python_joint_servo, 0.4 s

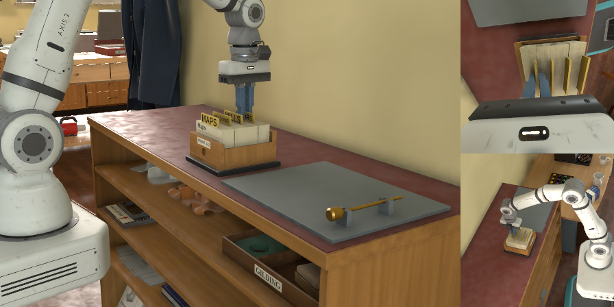R joints 3 18 104 -1 58 96, 553 -28 114, 1 -1 -100, -99 16 -1, 9. Torso joints 418. Base. Camera -255 -933 354, 62 74 -27, 76 -65 0
arm.servo_j([0.054, 0.309, 1.811, -0.009, 1.016, 1.680])
arm.gripper.move(0.009)
torso.move(0.418)
base.move(0.000, 0.000, 0.000)

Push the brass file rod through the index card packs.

arm.servo_j([0.059, 0.308, 1.811, 0.000, 1.014, 1.671])
arm.gripper.move(0.024)
